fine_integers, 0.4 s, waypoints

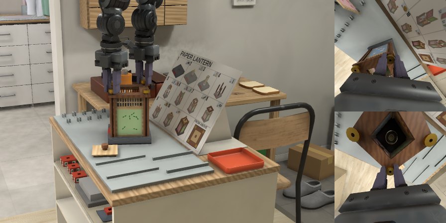R 308 6 961, 0 0 -100, 64 -77 0, 22. L 449 73 960, 0 0 -100, 64 -77 0, 22. Base. Camera -182 -1397 1362, 42 85 -31, 90 -44 2
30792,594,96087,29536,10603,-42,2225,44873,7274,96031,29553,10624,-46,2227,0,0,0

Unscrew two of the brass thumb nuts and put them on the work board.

30786,607,95967,21440,22908,-17,26,44894,7269,95992,21441,22959,66,28,-3,5,0
